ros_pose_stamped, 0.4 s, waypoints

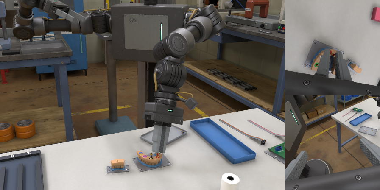R 378 -227 340, -8 90 -42, 99 13 10, 110. L 798 229 53, 46 -2 -89, 69 -62 38, 13. Camera 1464 377 480, -89 -26 -37, -28 96 0
right_pose: {position: {x: 0.3782, y: -0.2266, z: 0.3398}, orientation: {x: -0.534, y: -0.652, z: -0.387, w: 0.375}}
right_gripper: {position: 0.1100}
left_pose: {position: {x: 0.7982, y: 0.2288, z: 0.0530}, orientation: {x: 0.874, y: 0.424, z: 0.211, w: 0.113}}
left_gripper: {position: 0.0126}

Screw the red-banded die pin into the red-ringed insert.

right_pose: {position: {x: 0.3786, y: -0.2267, z: 0.3395}, orientation: {x: -0.534, y: -0.652, z: -0.387, w: 0.376}}
left_pose: {position: {x: 0.7982, y: 0.2289, z: 0.0523}, orientation: {x: 0.586, y: 0.773, z: 0.137, w: 0.200}}
